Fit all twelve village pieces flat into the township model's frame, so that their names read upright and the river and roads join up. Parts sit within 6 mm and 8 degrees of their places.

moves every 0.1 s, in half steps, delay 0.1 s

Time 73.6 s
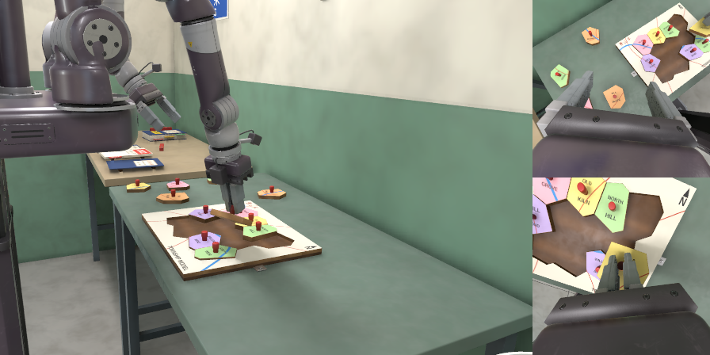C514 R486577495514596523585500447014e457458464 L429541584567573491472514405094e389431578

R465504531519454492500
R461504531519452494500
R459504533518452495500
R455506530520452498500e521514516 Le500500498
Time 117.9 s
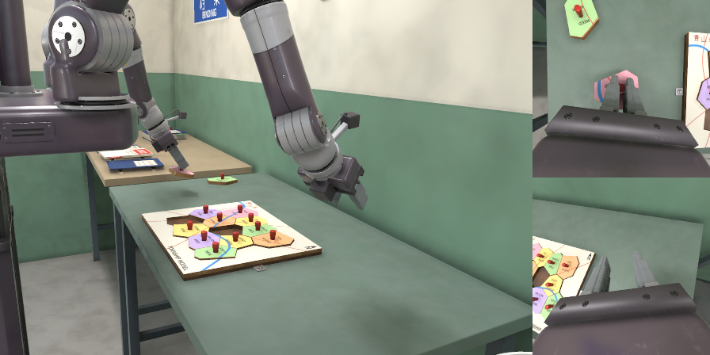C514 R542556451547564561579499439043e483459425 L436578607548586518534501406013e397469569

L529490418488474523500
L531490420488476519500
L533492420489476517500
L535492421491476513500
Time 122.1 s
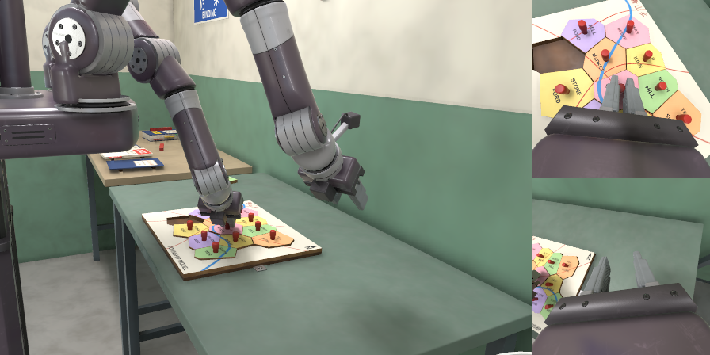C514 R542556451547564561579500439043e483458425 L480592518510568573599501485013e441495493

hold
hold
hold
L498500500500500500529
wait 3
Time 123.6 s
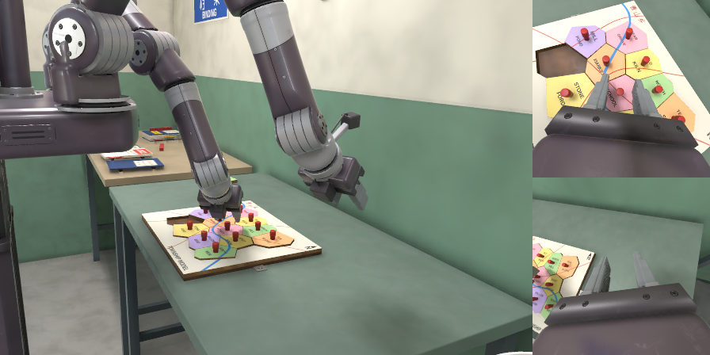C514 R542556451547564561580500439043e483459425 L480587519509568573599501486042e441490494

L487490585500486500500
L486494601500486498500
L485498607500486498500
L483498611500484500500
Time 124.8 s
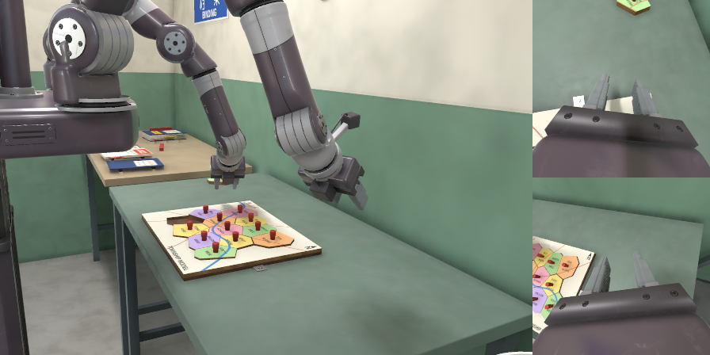C514 R542556451547564561579500439043e483459425 L472585582487569571598501518042e446485534

L487498609502486500500
L487498609502486500500
L487498609500486498500
L487498611500486498500
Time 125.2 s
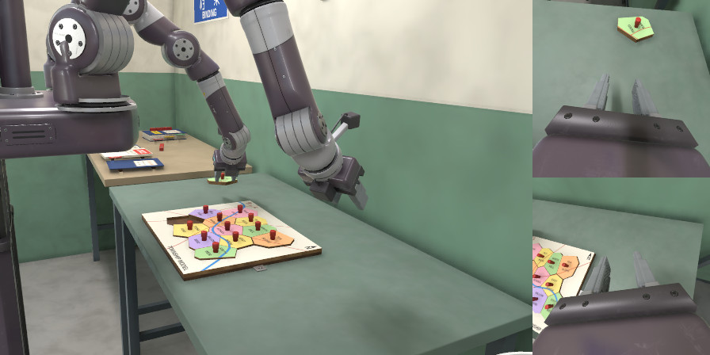C514 R542556451547564561579500439043e483459425 L469585602480568570596501527042e445489549

L487498611502486498500
L487500609502486500500
L487502603502486500500
L488506591500486498500
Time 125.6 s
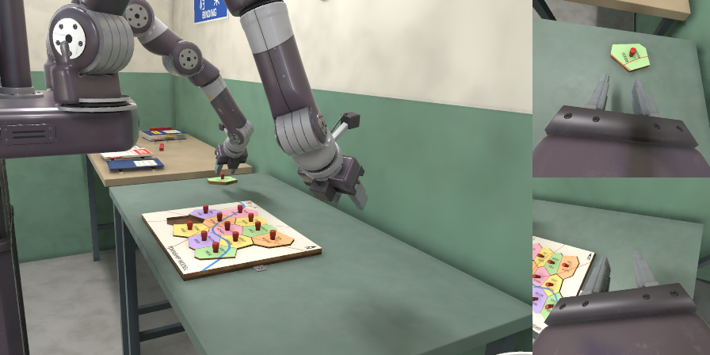C514 R542556451547564561579500439043e483459425 L466585625473569568593500537042e443495563

L492508574502488498500
L494508548502492498500
L496504526
hold
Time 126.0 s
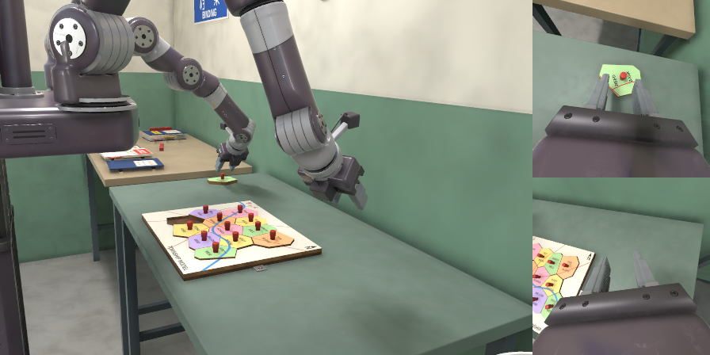C514 R542556451547564561579499439043e483459425 L464586643466569564589500546042e442505571

hold
L498500500500500500500
L498500500
hold
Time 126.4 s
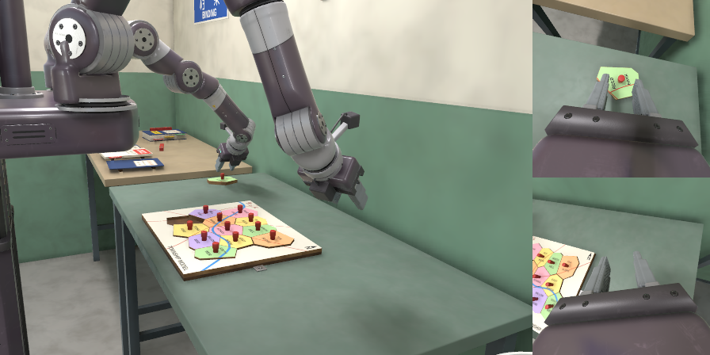C514 R542556451547564561579500439043e483459425 L464587645466568564588500547042e442506572

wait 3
L498498498
hold
L496498498
hold
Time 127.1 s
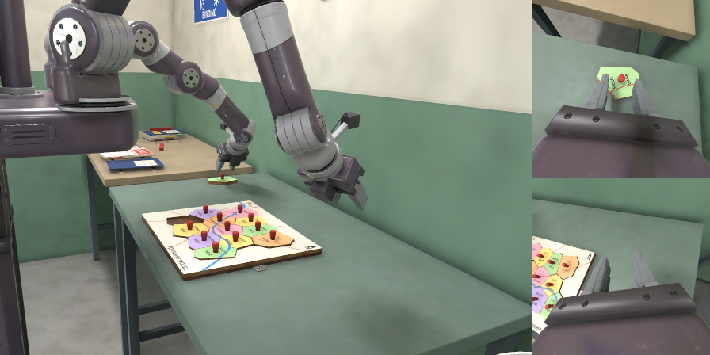C514 R542556451547564561579499439043e483459425 L464587645466568564588500547042e442506571

hold
L493508511
L488520525
L485530531
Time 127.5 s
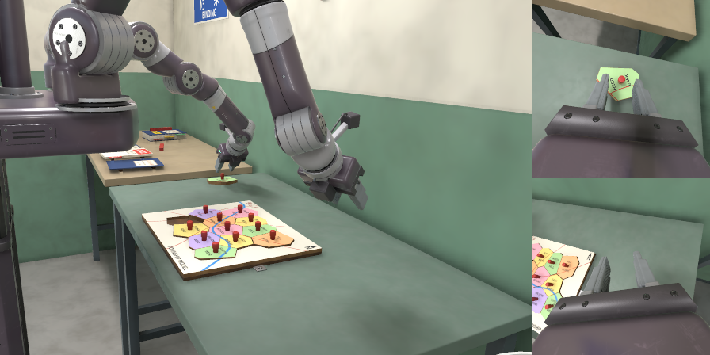C514 R542556451547564561579500439043e483459425 L463588646465568564588500547042e441507572

L488530527502500500488
L489522517
L493514507
hold
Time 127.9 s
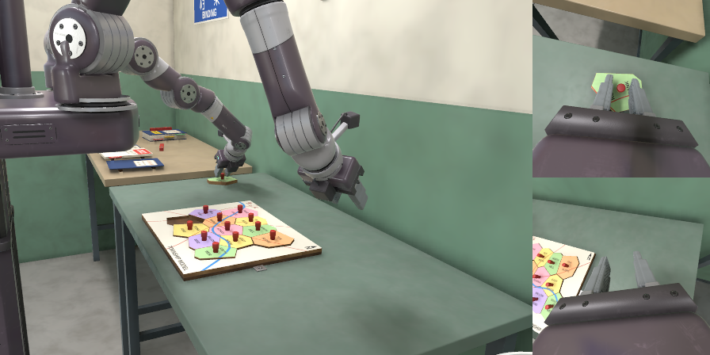C514 R542556451547564561579499439043e483459425 L461594651465568564588500548030e439517574

hold
hold
L496498500500500498470
hold
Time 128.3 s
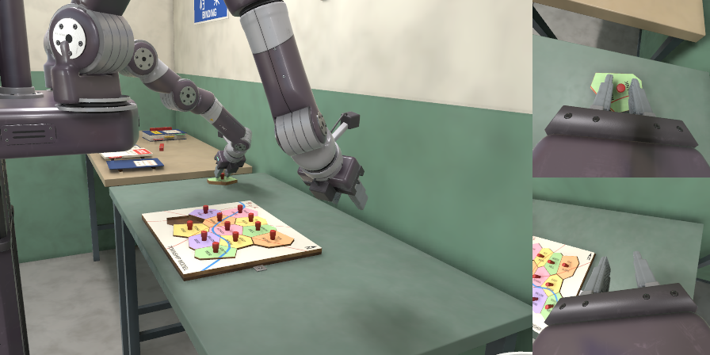C514 R542556451547564561579500439043e483459425 L461595651465568565588500547030e439518574

L498498500500500500500
L498498498
hold
hold
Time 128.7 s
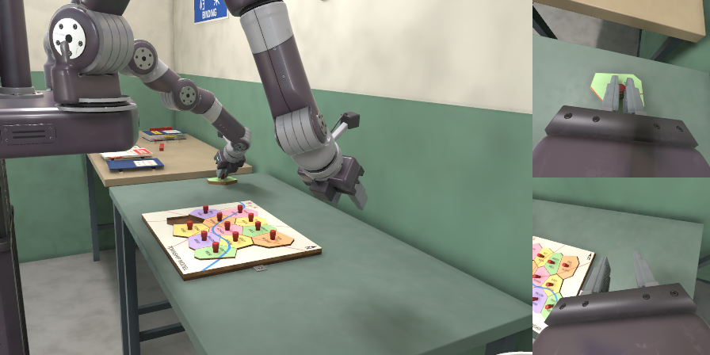C514 R542556451547564561579499439043e483459425 L461595651465568565588500548014e439518574

L498480500
L498460498500502500500
L500442494498510500500
L499436488494518498500
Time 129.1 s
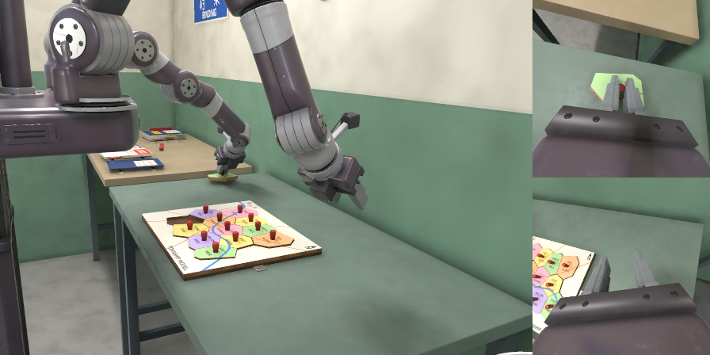C514 R542556451547564561579499439043e483459425 L461591651466568565588500547014e439513574

L500444476490530495500
L499462464486538495500
L498480454482544497500
L498488450480544498500
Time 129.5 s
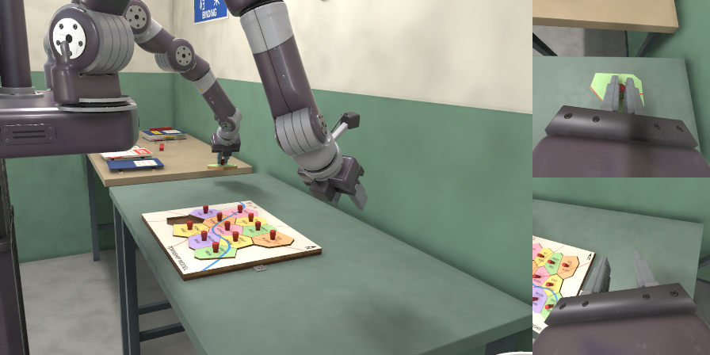C514 R542556451547564561580500439043e483459425 L462580646484573566597499524014e436492573

L498492446478546498500
L499492444478546500500
L495492441478546500500
L495492441480546502500
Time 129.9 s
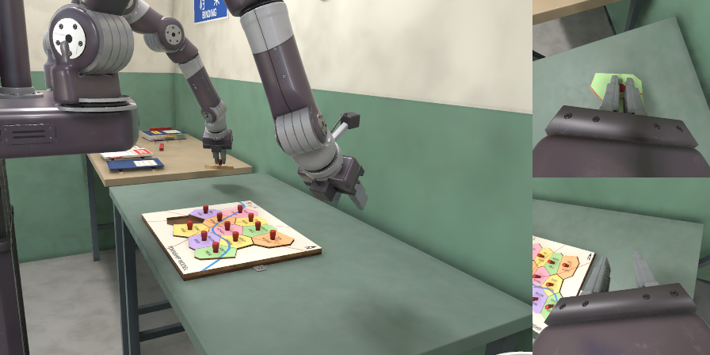C514 R542556451547564561580500439043e483459425 L462578634505582556600500491014e430478570

L495494441480546504500
L495494441479546506500
L495492443481546506500
L495492443483546507500
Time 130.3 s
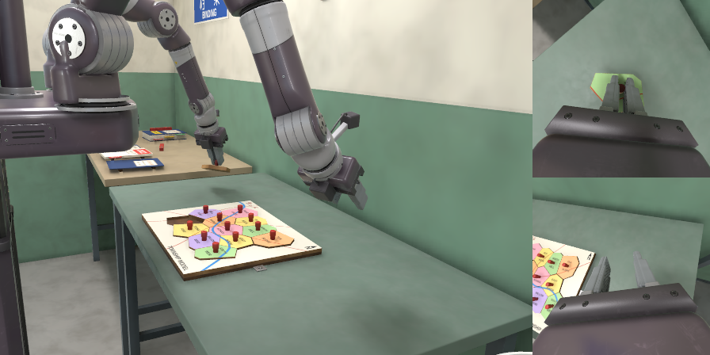C514 R542556451547564561579500439043e483459425 L461577622518590540591500459014e426469570

L493494443485546509500
L493494443487546509500
L493494443489546507500
L493494443491546507500
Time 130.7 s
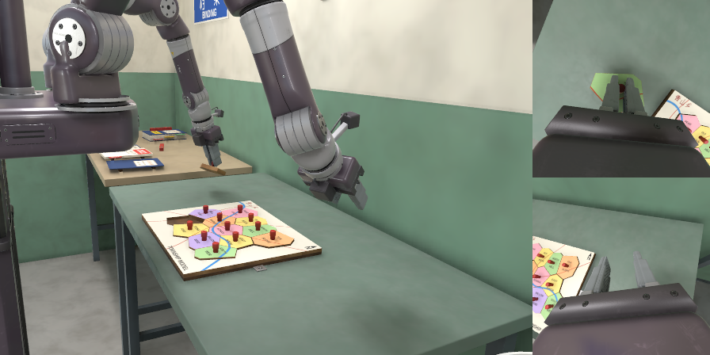C514 R542556451547564561579499439043e483459425 L460576610523594525573500432014e426461572

L491496443493546507500
L490496445493546507500
L490498445496546506500
L493498443498546504500
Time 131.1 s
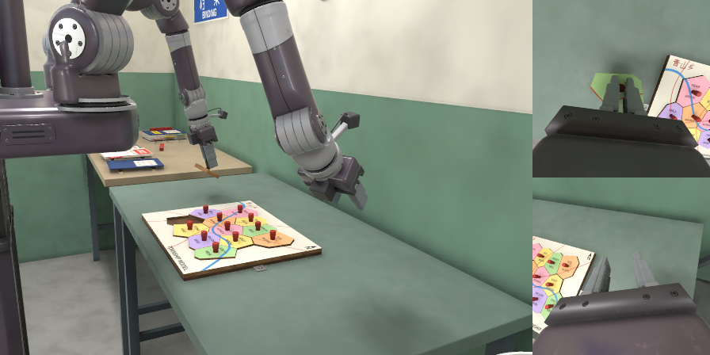C514 R542556451547564561579499439043e483459425 L459575600524596514550500413014e427457571

L491498443498546500500
L490498445498546498500
L490500447500546496500
L492500445500546496500
